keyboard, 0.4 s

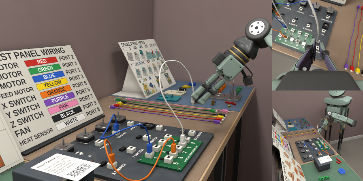R 194 211 884, -64 76 9, 12 -1 99, 10. Base. Camera 1199, 0 22 98, 100 0 0

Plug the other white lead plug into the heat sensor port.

> f54 x10
